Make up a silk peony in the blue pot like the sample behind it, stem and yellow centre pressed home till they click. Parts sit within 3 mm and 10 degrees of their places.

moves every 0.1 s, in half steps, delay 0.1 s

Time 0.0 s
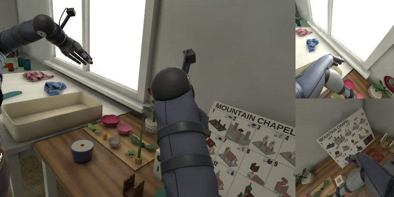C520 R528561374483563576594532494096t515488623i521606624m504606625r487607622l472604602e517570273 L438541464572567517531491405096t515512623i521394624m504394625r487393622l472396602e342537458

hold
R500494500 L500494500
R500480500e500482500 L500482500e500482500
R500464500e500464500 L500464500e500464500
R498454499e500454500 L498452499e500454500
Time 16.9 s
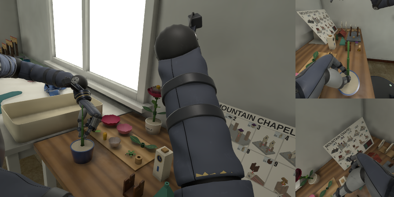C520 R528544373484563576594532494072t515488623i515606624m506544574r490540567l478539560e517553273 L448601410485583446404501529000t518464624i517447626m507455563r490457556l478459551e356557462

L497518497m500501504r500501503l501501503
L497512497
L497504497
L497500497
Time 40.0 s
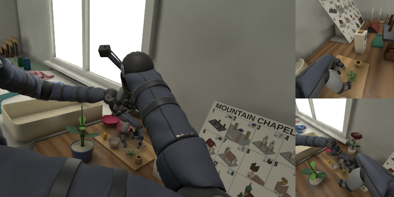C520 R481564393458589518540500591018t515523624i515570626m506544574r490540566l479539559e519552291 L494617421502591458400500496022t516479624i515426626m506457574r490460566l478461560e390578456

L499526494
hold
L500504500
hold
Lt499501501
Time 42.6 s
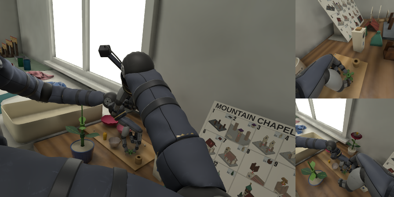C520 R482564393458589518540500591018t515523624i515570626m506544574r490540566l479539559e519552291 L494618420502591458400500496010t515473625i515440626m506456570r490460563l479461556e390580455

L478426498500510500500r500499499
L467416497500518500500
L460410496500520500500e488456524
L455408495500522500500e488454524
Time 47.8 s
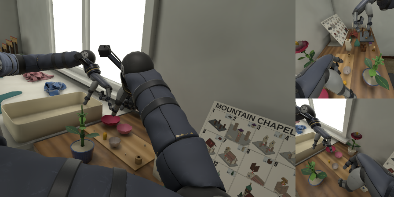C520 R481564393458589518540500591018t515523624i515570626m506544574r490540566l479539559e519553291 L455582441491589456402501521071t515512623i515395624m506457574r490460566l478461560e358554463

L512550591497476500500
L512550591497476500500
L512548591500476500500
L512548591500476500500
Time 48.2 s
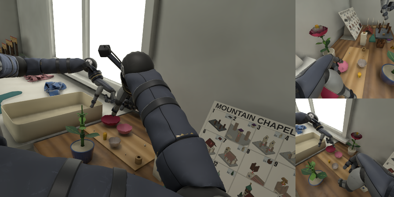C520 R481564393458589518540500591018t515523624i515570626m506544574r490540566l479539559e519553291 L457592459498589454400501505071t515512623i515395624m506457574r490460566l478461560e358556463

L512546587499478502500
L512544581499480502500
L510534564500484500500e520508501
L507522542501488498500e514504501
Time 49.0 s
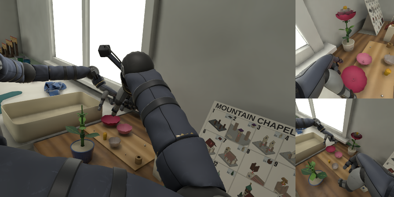C520 R481564393458589518540500592018t515523624i515570626m506544574r490540566l479539559e519552291 L461606484509588453402500482071t515512623i515395624m506457574r490460566l478461560e366562463

L501518496
L503536490
L504544485502500501500
L504542483
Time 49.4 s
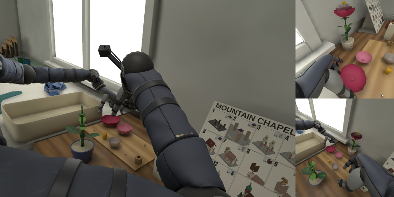C520 R481564393458589518540500592018t515523624i515570626m506544574r490540566l479539559e519552291 L461611482508588453402500482071t515512623i515395624m506457574r490460566l478461560e366564462

L505530478
L505514478
L503504487
hold
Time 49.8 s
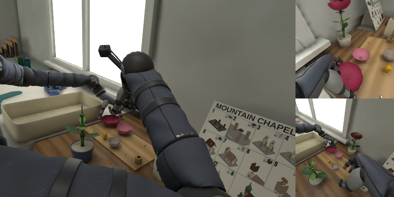C520 R481564393458589518540500591018t515523624i515570626m506544574r490540566l479539559e519552291 L462616478508588453402499482071t515512623i515395624m506457574r490460566l478461560e365566461

hold
Lt500491501i500505501
hold
Lt500494501i500504501
Lt500494502i500507502l501500499
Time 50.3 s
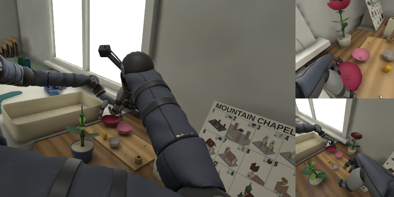C520 R481564393458589518540500592018t515523624i515570626m506544574r490540566l479539559e519552291 L462616478508588453402499482065t515507623i515397624m506457574r490460566l478461560e365566461

Lt500490502i500512503m500500497r500500497l501500497
Lt500489502i500512503
L500490500m500500497r500500497l501500497
L500472500m500500497r500500497l501500497
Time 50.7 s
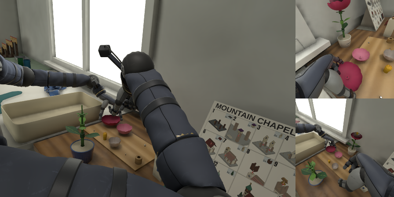C520 R481564393458589518540500592018t515523624i515570626m506544574r490540566l479539559e519552291 L462616478508588453402500482065t515507624i515399625m506457571r490460563l479461557e365566461

L500454497m500500497
L499444492m500500497r500500497l500500498
L499434476500508500500
L499424456500516500500m500500497r500499497l500499498
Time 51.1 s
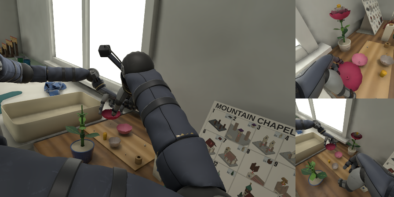C520 R481564393458589518540500592018t515523624i515570626m506544574r490540566l479539559e519552291 L462607477508588453402500482065t515507624i515398625m506457568r490460560l479461554e363563462

L499418443500522500500
L499416438500524500500m500500497l500499498
L499414438498522499500m500499498r499499499l500499499e507478508
L499416438498522499500e514478508
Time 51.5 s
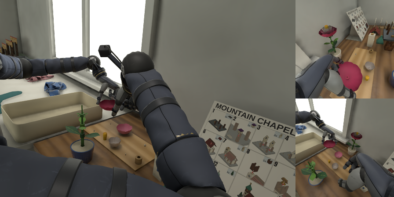C520 R481564393458589518540500592018t515523624i515570626m506544574r490540566l479539559e519552291 L462587464500588453400500499065t515507624i515398625m506456564r491459557l479460552e363558464

L500416436499522502500
L500414436499522502500m500499499r500499499l500499499
L498418435500524500500
L499422430498526499500
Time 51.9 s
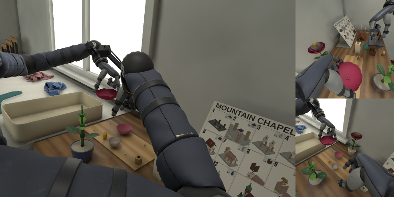C520 R481564393458589518540500592018t515523624i515570626m506544574r490540566l479539559e519552291 L461568450492588454401500516066t515507624i515398625m506455563r490458556l478458551e367554465

L498436422497526500500
L500458410499522502500
L499478402500520500500
L498494401500522500500
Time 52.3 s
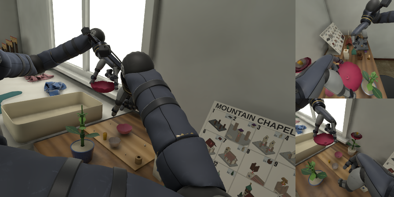C520 R481564393458589518540500592018t515523624i515570626m506544574r490540566l479539559e519552291 L461556432484588456406500534066t515507624i515398625m506455562r490458556l478458551e377553466

L497506418498518499500
L498516445497508500500
L498516470e497502500
L499508489
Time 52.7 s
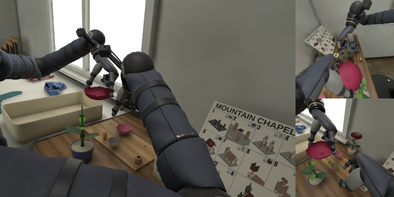C520 R482564393458589518540500592018t515523624i515570626m506544574r490540566l479539559e519552291 L460558416479588457410500543066t515507624i515398625m506455562r490458556l478458551e383556466

hold
hold
hold
L485500493
L468502485
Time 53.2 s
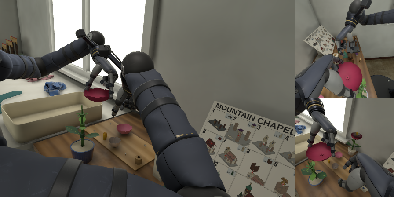C520 R481564393458589518540500591018t515523624i515570626m506544574r490540566l479539559e519553291 L460559415480588457410500543066t515507624i515398625m506455562r490458556l478458551e382555466

L457502481
L453500478
L461500482
L473502486
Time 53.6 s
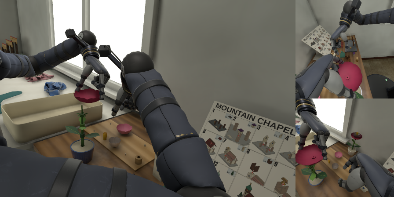C520 R481564393458589518540500592018t515523624i515570626m506544574r490540566l479539559e519553291 L453559412480588457410500543066t515507624i515398625m506455562r490458556l478458551e374554466

L485506493
L494510498
L500512500
L502512501
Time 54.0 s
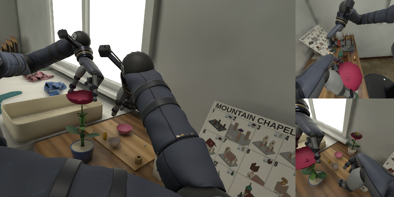C520 R481564393458589518540500592018t515523624i515570626m506544574r490540566l479539559e519553291 L448560409480588457410500543066t515507624i515398625m506455562r490458556l478458551e369553466

L500516500
L500522500
L500528500
L500528500
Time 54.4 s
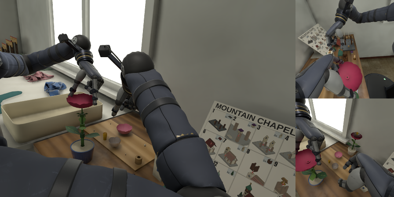C520 R481564393458589518540500591018t515523624i515570626m506544574r490540566l479539559e519553291 L448564409480588457410500543066t515507624i515398625m506455562r490458556l478458551e368554465

L498524499
L498518499
L501510498
hold
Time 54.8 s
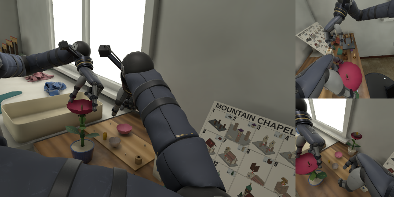C520 R481564393458589518540500592018t515523624i515570626m506544574r490540566l479539559e519553291 L448570409480588457410500543066t515507624i515398625m506455562r490458556l478458551e365555465

L500500500
hold
Lt500492502i500508502r500499500
Lt500497501i500503501
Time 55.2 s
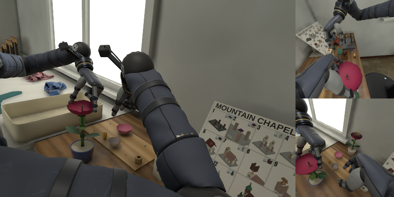C520 R481564393458589518540500592018t515523624i515570626m506544574r490540566l479539559e519553291 L448570409480588457410500543066t515508624i515398625m506455562r490458556l478458551e366555465

L500500500500498500500t500501500i500499500r500501500
Lt500502500i500498500r500501500
L500498500500502500500t500503499i500498499
L503482505t500503499i500497499
L509466515m500501505r500500503l500502504
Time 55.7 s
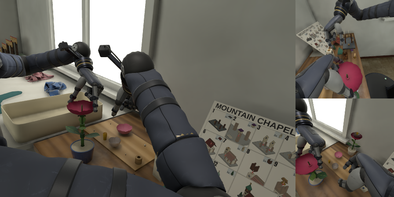C520 R481564393458589518540500592018t515523624i515570626m506544574r490540566l479539559e519553291 L448570409480588457410500543070t515511623i515396624m506455562r490458556l478458551e366555465

L520464536500494500500m500502507r500501504l500501503
L530474555500488500500m500502507r500501507l501502505
L536504564500482500500m500500506l500501503
L539534567500478500500t500499500m500500505r500501504
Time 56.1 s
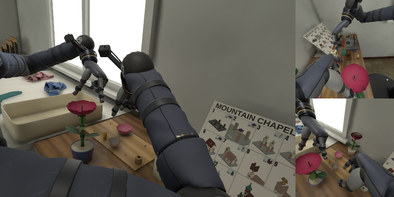C520 R481564393458589518540500591018t515523624i515570626m506544574r490540566l479539559e519553291 L452563417481588456408500539073t515513623i515394623m506457569r490459561l478460554e369555466

L539552567500476500500r500500502l500500502
L539560567500476500500r500500502
L539564567503476500500l501500502
L539564567503476500500
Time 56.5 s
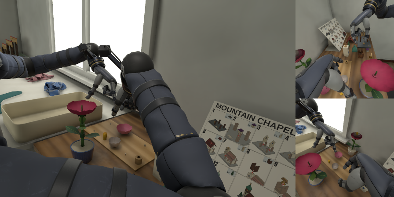C520 R481564393458589518540500591018t515523624i515570626m506544574r490540566l479539559e519553291 L461573432489587453403500522072t515512623i515394623m506457574r490460565l478461558e368557465

L539564567500476500500l500500501
L537564566500478500500l500500501e508516496
L537564566501478498500
L540564565501476498500
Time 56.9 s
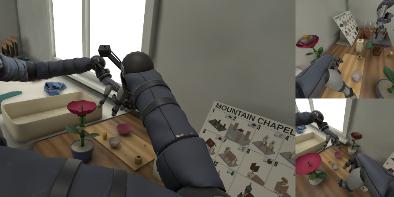C520 R481564393458589518540500591018t515523624i515570626m506544574r490540566l479539559e519553291 L470588447497587452400499505072t515512623i515394623m506457574r490460566l479461559e370561464

L538562561501476498500
L533556557500478500500
L526542544500484500500
L517528529503488500500
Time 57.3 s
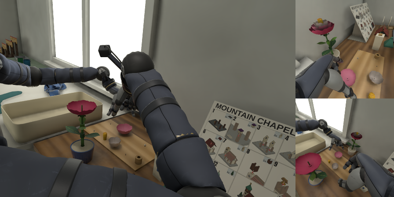C520 R481564393458589518540500591018t515523624i515570626m506544574r490540566l479539559e519553291 L478601461506587452401500488072t515512623i515394623m506457574r490460566l479461559e375566462

L509514515
hold
hold
hold
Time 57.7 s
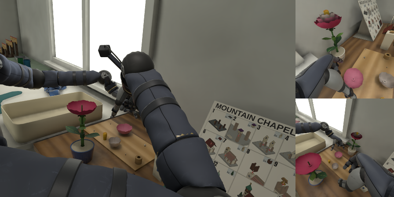C520 R481564393458589518540500591018t515523624i515570626m506544574r490540566l479539559e519553291 L480605465508588453402500482072t515512623i515394623m506457574r490460566l479461559e377568462

hold
hold
L502516494t500494502i500505502
L503534490
L504546485498500499500i500504501
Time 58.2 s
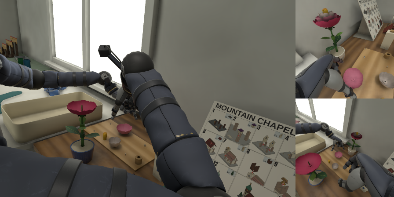C520 R481564393458589518540500592018t515523624i515570626m506544574r490540566l479539559e519553291 L481608464508588453402500482067t515509624i515397624m506457574r490460566l479461559e377568462

L505546481t500497501i500505501
L505530478t500485503i500516503m500500498r500500498l500500498
L503512480t500498500i500505501m500499500r499500500l501500500
L503504487t500489501i500513501m500500498r500500498l500500499
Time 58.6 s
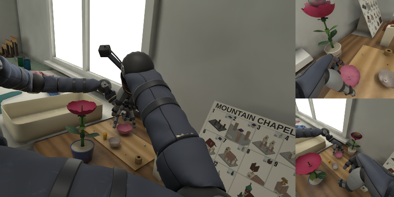C520 R481564393458589518540500592018t515523624i515570626m506544574r490540566l479539559e519553291 L482615460509587452402500482051t515498626i515409627m506457573r490460565l479461558e377572460

Lt501488501i501514501m500500497r500500497l500500497
Lt501490501i501510500l501500497
Lt500496500i501504500m500500497r500500497l501499498
Lt499499500i500500499m500500497r500500497l501499498
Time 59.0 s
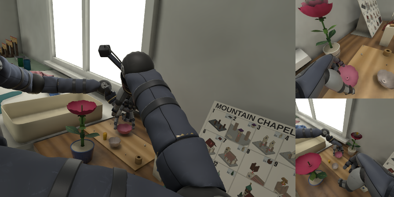C520 R481564393458589518540500592018t515523624i515570626m506544574r490540566l479539559e519553291 L482616459509588453402500482048t516497626i515412627m506457570r490460562l479461556e377573460

Lt499498500m500500497l500500498
L498496499t500497500i500502500m500500497r500500497l500500498
L500482500i500503500m500500497l500500498
L500466500m500500497r500499498l500499498
